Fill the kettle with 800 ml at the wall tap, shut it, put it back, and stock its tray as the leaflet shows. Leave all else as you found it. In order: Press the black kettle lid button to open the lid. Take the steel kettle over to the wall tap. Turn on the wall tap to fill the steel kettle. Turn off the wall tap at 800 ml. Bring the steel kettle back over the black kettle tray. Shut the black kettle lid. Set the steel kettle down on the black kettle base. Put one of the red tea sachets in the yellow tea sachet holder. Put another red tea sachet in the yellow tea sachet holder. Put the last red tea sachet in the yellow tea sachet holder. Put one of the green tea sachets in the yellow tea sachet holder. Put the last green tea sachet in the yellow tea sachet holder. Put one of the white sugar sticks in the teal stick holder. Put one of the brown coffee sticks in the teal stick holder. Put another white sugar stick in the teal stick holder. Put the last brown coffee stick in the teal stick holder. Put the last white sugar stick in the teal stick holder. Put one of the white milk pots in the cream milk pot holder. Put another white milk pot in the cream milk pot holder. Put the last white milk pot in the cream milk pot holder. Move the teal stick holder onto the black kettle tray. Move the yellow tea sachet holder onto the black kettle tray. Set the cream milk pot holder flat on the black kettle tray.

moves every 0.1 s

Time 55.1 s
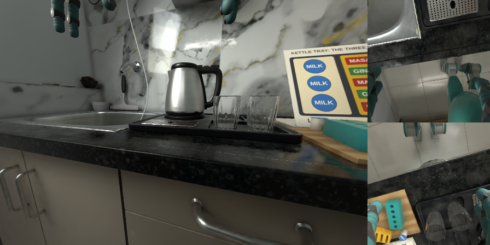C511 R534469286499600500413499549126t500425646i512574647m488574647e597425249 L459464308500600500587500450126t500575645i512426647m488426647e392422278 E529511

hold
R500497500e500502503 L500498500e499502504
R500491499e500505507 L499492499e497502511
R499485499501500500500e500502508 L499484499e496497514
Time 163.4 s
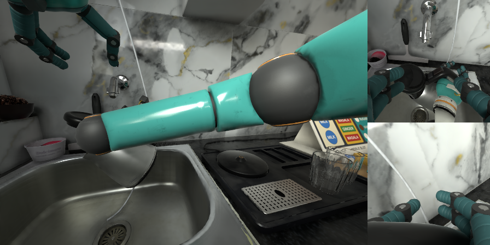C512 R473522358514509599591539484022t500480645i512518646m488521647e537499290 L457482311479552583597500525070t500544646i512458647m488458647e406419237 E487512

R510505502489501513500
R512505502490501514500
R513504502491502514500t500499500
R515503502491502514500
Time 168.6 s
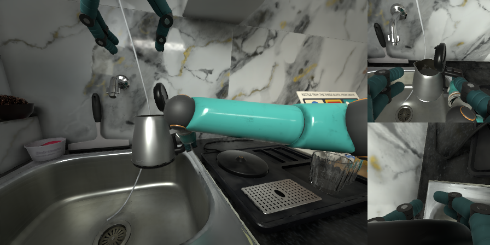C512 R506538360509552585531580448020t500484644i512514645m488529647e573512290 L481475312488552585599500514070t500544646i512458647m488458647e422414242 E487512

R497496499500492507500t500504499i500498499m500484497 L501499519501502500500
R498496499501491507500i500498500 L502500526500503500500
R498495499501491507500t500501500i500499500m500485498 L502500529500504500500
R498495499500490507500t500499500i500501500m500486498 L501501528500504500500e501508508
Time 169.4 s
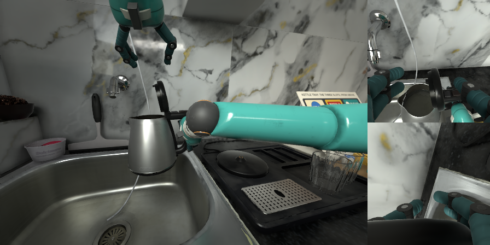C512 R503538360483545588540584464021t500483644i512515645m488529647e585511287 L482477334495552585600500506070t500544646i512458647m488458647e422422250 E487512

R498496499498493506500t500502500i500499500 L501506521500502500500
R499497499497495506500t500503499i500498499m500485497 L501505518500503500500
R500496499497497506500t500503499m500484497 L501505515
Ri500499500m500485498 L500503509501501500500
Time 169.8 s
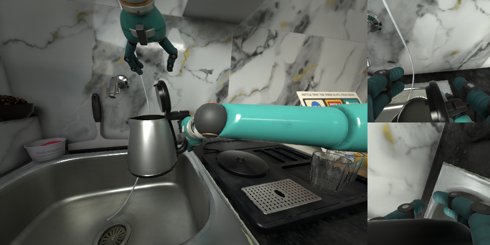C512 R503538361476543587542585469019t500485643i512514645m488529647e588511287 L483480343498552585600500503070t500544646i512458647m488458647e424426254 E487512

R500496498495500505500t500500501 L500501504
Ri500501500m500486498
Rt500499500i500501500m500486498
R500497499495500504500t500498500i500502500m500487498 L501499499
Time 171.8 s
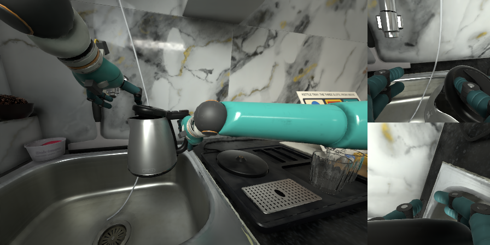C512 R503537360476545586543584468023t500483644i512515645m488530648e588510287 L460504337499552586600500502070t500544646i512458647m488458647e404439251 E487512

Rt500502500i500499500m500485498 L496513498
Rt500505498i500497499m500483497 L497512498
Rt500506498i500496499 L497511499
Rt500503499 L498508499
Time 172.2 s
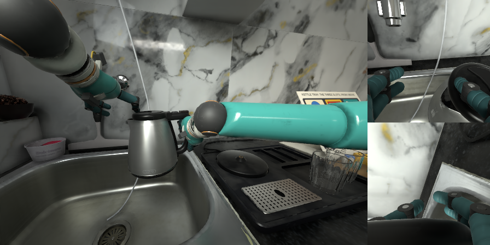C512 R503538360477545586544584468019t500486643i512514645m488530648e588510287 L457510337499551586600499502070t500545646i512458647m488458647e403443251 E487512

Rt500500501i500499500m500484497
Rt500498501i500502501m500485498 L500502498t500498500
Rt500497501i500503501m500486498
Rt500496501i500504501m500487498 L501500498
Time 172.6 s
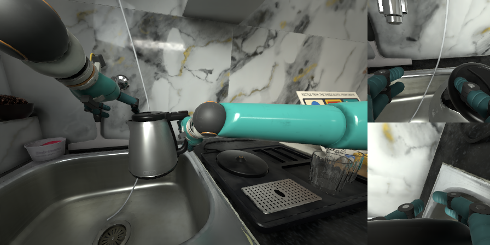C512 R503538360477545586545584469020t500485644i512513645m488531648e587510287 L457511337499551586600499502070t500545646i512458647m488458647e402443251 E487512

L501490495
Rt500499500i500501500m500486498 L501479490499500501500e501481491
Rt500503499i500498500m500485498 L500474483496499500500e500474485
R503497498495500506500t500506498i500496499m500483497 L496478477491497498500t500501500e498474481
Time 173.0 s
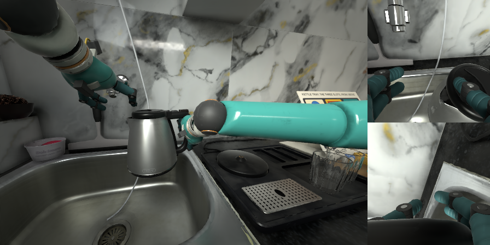C512 R502537360476545586543584468023t500483644i512516646m488530647e588510287 L457504333498554584600499503069t500544646i512458647m488458647e402437248 E487512

R508493499 L491487472486495497500
R515490500495499505500t500502499 L487499468481494496500
R524484501496498505500t500499501i500501500m500485498 L486501467479493495500
R530479501496497506500t500497501i500502500m500486498 L487502466479493495500
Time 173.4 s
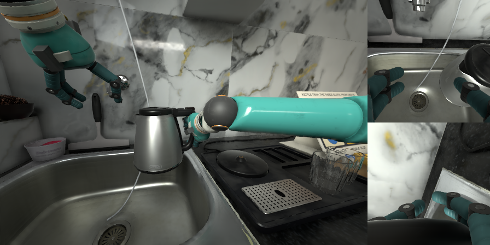C512 R509534361475545586543584468018t500486643i512513645m488529647e594507286 L451502319495574567599496513070t500544646i512458647m488458647e399428238 E487512

R535478501496497505500t500496502i500503501m500487499 L486503466479493496500
R537477502496497505500i500503501m500488499 L485503466479493496500e493493485
R537479503496496505500i500502501 L485503467480493495500
R538480504497496505500m500486498 L485503467479493495500
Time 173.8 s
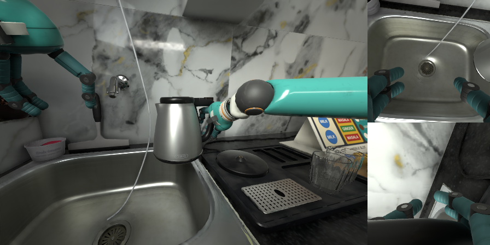C512 R524526362470545584545585471023t500482645i512516646m488530648e610498281 L444504304494591541597495525070t500544646i512458647m488458647e395426231 E487512

R540484506496494505500m500487498 L485503467479493495500
R541488507496491505500 L485503467479493496500
R543493509496489505500t500499500 L485504468480494496500
R540497509496487505500i500501500 L487504472483495496500
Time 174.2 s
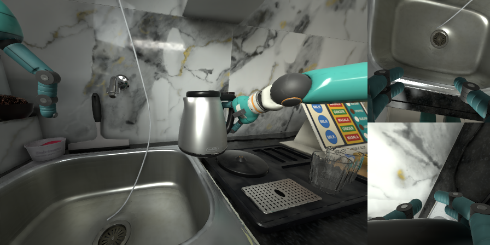C512 R542522366459544580548585477024t500482645i512516646m488530648e623486273 L438506289498599511593498536070t500544646i512458647m488458647e391428228 E487512

R536498508496488505500 L492502483490497498500
R530499506495489505500t500501500i500500499 L498500494496499500500
R525499505495491505500t500503499i500498499m500485498
R520498503496496505500t500504498i500497499m500484497
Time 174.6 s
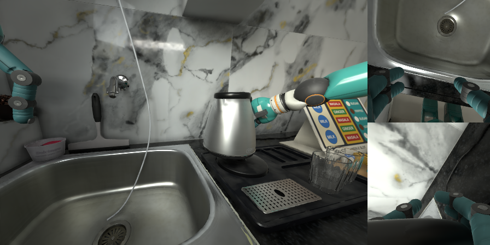C512 R555523370446544572550585486024t500482645i512516645m488530648e626471270 L436506285499600501592500538070t500544646i512458647m488458647e390429227 E487512

R514500499496498504500 L499500500
R514501497495499504500e495483503
R512503496t500502500e499493500
R514507497t500502500i500498500m500484498e496491503 Le501497499
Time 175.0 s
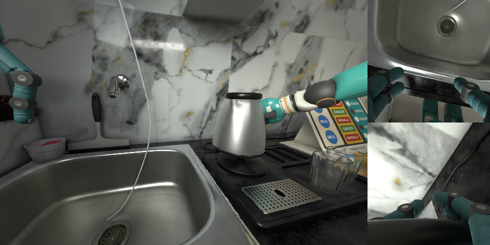C512 R563524372444542571550586488019t500485643i512514645m488529647e625464271 L436506285499600501592500538070t500544646i512458647m488458647e390429227 E487512

R512507499i500499500e493488505
R505501499t500501500m500485498e493488505
R503501497t500498501i500502501m500486498e494490505
R500502497494500502500t500497501i500503501m500487498e495492504
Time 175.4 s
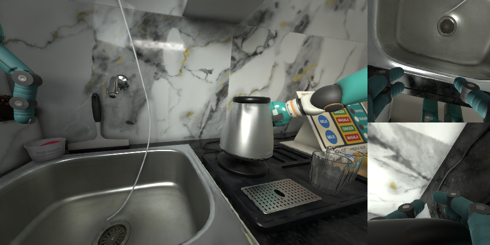C512 R569527373444543571550586488019t500485644i512513645m488530647e625463271 L436506285499600501592500538070t500544646i512458647m488458647e391428227 E487512

Rt500496501i500503501m500488499e495492504
R497498497494500502500i500503501e495492504
Rt500499500i500501500m500487498e494491505
Rt500503499i500499499m500485497e494490505
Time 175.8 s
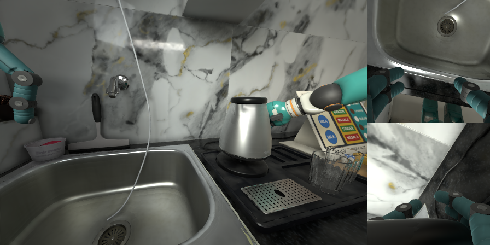C512 R569527373445544571552585487024t500482644i512516646m488530648e625464271 L436506285499600501592500538070t500544646i512458647m488458647e391428227 E487512

R498499496494500503500t500504499i500497499m500484497e495491504
Rt500505499i500496499m500483497e495491504
R498498496t500504499e495491504
Rt500502500i500499500m500484498e495491504
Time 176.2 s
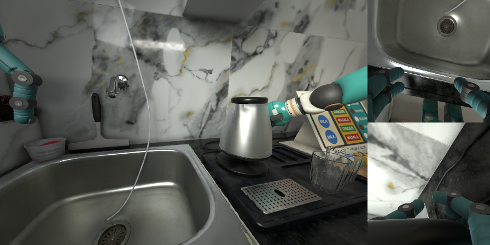C512 R569527373445545570552585487018t500485643i512513645m488529647e625464271 L436506285499600501592500538070t500544646i512458647m488458647e391428227 E487512

Rt500499500i500502500m500486498e494491505
Rt500497501i500503501m500487498e494491505
Rt500496501i500503501m500487498e495492504
Re495492504
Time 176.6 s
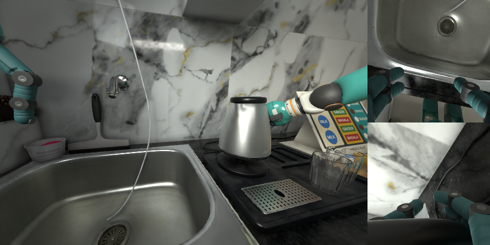C512 R569527373445545570552585487021t500484644i512514645m488530647e625464271 L436506285499600501592500538070t500544646i512458647m488458647e391428227 E487512

Rt500499500e495491504
Rt500502500i500499500m500486498e495491504
Rt500504499i500498499m500485497e495491504
Rm500484497e495491504
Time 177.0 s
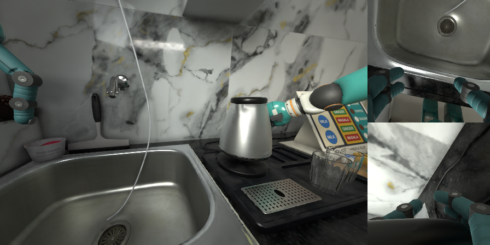C512 R569527373445545570552585487022t500483644i512515646m488530647e625464271 L436506285499600501592500538070t500544646i512458647m488458647e391428227 E487512

Rt500502500m500485498e495491504 L499500499
Rt500499500i500501500m500486498e495491504
Rm500487498e494491505
Rt500498501i500502501e494491505
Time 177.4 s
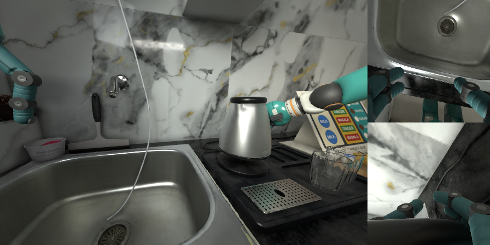C512 R569527373445545570552584487021t500483644i512514645m488530647e625463271 L436506285499600501592500538070t500544646i512458647m488458647e391428227 E487512

Rt500499500e495492504
Rt500502499i500499500m500485498
Rt500503499
Ri500498499
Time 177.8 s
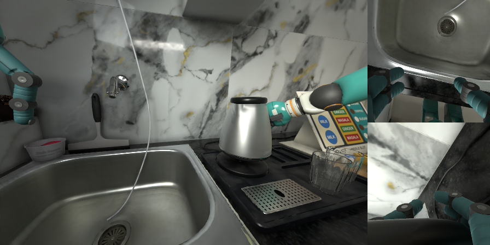C512 R569527373445545570552585487021t500484644i512515646m488530647e625464271 L436507285499600501592500538070t500544646i512458647m488458647e391428227 E487512

R498502497
R498507497
R498510497t500499500i500501500m500486498 L499500499
R498510497
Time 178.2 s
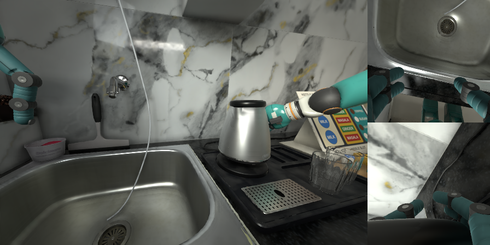C512 R569530373445545570552584487020t500484644i512514645m488530647e625466271 L435507285499600501592500538070t500544646i512458647m488458647e391428227 E487512

R497508497
R497507497t500501500m500485498
R497506497t500504499i500498499m500483497
R498506496i500497499
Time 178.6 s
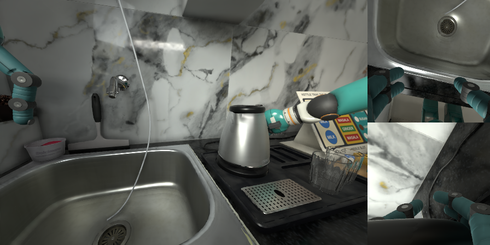C512 R568534373445545570552585487020t500484644i512514645m488530647e625470272 L435507285499600501592500538070t500544646i512458647m488458647e390428227 E487512

R498503496
R498501496t500501500i500500501m500484497
Rt500499501i500502501m500486498
Rt500498501m500487498
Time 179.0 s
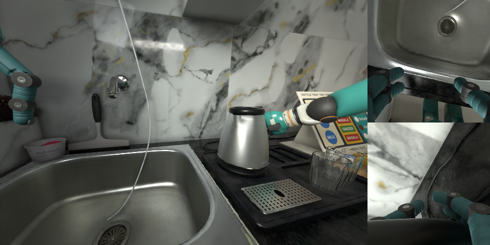C512 R568535373445545570551585486018t500485643i512513645m488529647e624471272 L435507285499600501592500538070t500544646i512458647m488458647e391429227 E487512

Rt500497501i500503501m500488499
Rt500497501 L500499499
R497503497501500500500
R498503498504499499500t500497501i500504501m500491499
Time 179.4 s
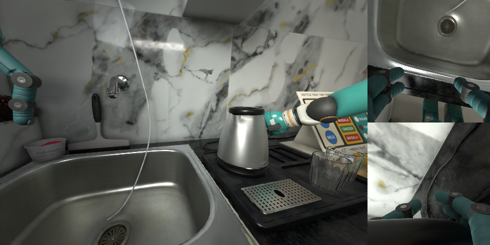C512 R568535373445544571552584489023t500481645i512516646m488528648e625473271 L435507285499600501592500538070t500544646i512458647m488458647e391429227 E487512

R501502497503499499500t500490501i500512501m500500499
R502500498504498499500t500484501i500518501m500511500
R504500498506498498500t500484500i500517500m500513499
R505500499507499497500
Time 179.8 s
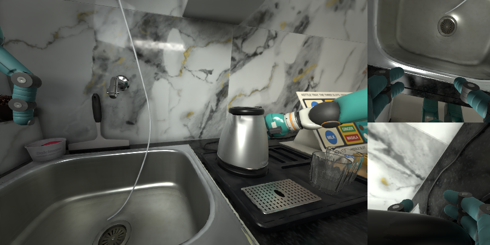C512 R569535373444539573555584497047t500467646i512531647m488532647e627477269 L435507285499600501592500538070t500544646i512458647m488458647e391429227 E487512

R505499499507499497500e507516491
R504499499507497497500m500501500e505513492
R503501498506496497500e502509496
R501501499504496497500
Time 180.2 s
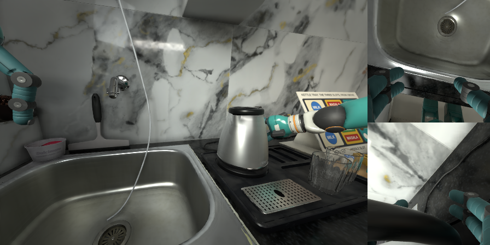C512 R570535372443534575558581508057t500462645i512536647m488536646e629483266 L435507285499600502592500538070t500544646i512458647m488458647e391429227 E487512

R500504498502495497500
R503501494502496498500e504503495
R509500487502498499500e510505486
R514500483501499499500e513502482
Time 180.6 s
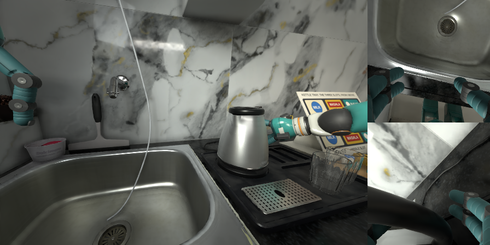C512 R572537369440534572561578513057t500462645i512536647m488536647e631484264 L435507285499600501592500538070t500544646i512458647m488458647e391429227 E487512

R515497482502499498500
R517493480500499496500
R518480481498499494500
R518475480494497493500
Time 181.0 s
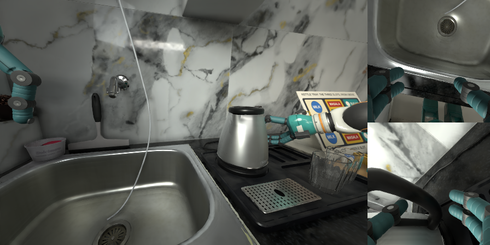C512 R580532360441538572565575514057t500462645i512536647m488536647e636476256 L435506285499600502592500538070t500544646i512458647m488458647e390428227 E487512

R518472479492495493500
R519473478488491496500
R518481476482486500500
R517486476479487502500
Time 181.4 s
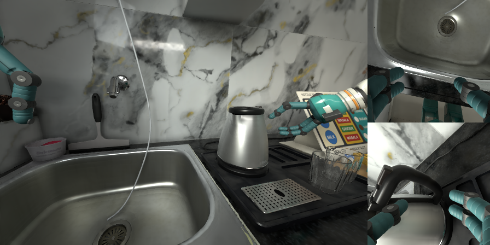C512 R587522350435553555568573510057t500462645i512536647m488536647e637459252 L435506285499600501592500538070t500544646i512458647m488458647e391428227 E487512

R515487477479492501500
R511488479481502498500
R508489481483513495500
R506489482484518493500
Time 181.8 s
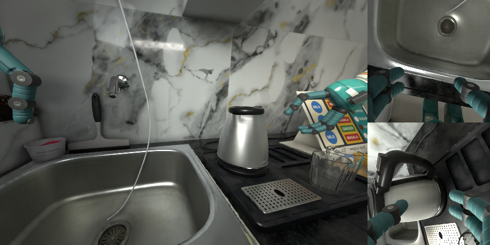C512 R593517340438568539569571486057t500462645i512536647m488536647e637454247 L435506285499600501592500538070t500544646i512458647m488458647e390428227 E487512

R506489483484520492500
R507490484484520491500
R507490485484520491500
R507490485484521491500
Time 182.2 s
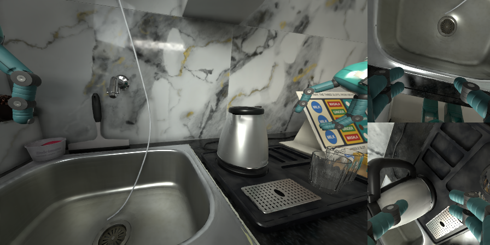C512 R596513333459584536567554450057t500462645i512537647m488536647e638450240 L435506285499600501592500538070t500544646i512458647m488458647e390428227 E487512

R507491484484521491500
R508491484484521492500
R508491485484521492500
R508490485484521491500
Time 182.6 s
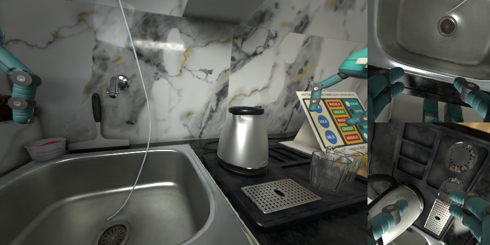C512 R600509325481595524552531420057t500462645i512537647m488536647e638450241 L435506285499600501592500538070t500544646i512458647m488458647e390428227 E487512

R507490485483521491500
R506491486484520492500
R506493486485519492500
R505495490489513494500
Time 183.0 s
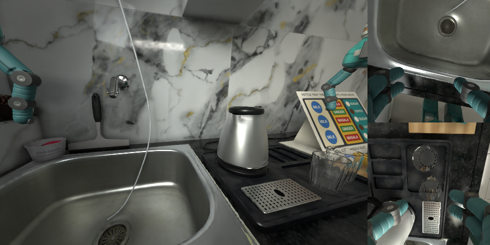C512 R604506318498600504526504404057t500462645i512537647m488536647e636451248 L435506285499600501592500538070t500544646i512458647m488458647e390428227 E487512

hold
hold
hold
hold
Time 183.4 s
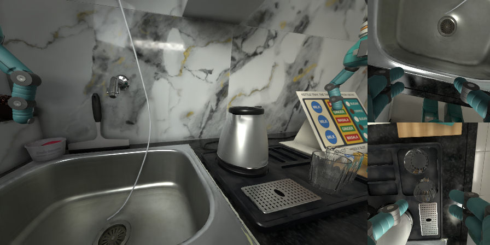C512 R604505317500600500522500402057t500462645i512537647m488536647e635451249 L435506285499600502592500538070t500544646i512458647m488458647e390428227 E487512

hold
R499501501
hold
hold
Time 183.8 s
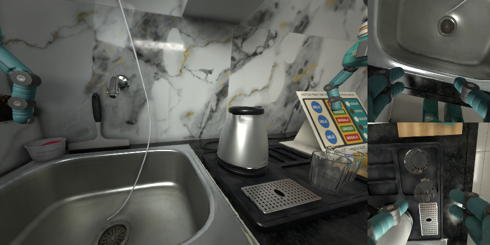C512 R604505317500600500522500403057t500462645i512537647m488536647e635451250 L435506285499600502592500538070t500544646i512458647m488458647e390428227 E487512

hold
E487508
E461527
E432548
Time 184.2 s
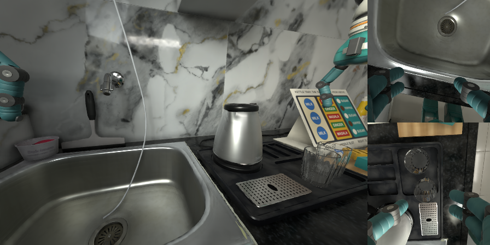C514 R598504323500600500528500404057t500462645i512537647m488536647e634450257 L432505281499600501590500544070t500544646i512458647m488458647e390427221 E484514

E415562
E418560
E442542
hold
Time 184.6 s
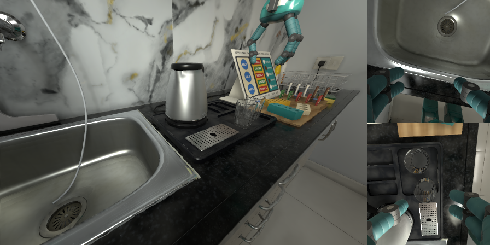C528 R559498350500600500559500419057t500462645i512537647m488536647e615444300 L417499255499600501570500571070t500544646i512458647m488458647e398421184 E464528

hold
hold
hold
hold
